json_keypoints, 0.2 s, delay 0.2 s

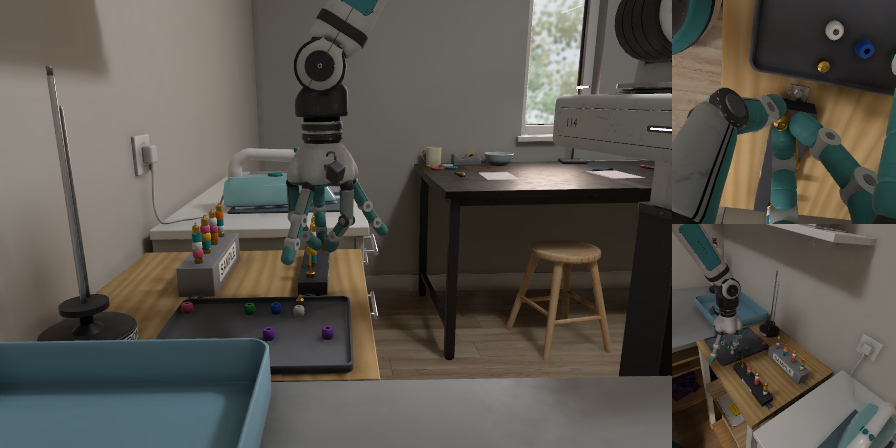R 545 -66 103, 0 0 -100, 63 -78 0, 8, tips 0 -12 147, 104 -34 137, 7 9 146, -8 11 147, -99 -32 140. Base. Camera 632 669 313, -14 -96 -24, -99 15 -2
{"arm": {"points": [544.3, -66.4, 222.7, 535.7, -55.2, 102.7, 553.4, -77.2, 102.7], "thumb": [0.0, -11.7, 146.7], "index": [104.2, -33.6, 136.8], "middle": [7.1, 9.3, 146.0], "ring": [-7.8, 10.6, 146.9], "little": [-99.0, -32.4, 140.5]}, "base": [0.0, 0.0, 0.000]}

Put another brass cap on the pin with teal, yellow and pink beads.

{"arm": {"points": [550.8, -157.1, 235.7, 541.4, -153.8, 115.7, 560.2, -160.8, 115.8], "thumb": [0.0, -6.8, 144.3], "index": [103.9, -33.8, 137.3], "middle": [5.7, 7.6, 144.9], "ring": [-5.0, 6.0, 144.9], "little": [-103.2, -33.9, 137.0]}, "base": [-0.1, 0.0, 0.000]}
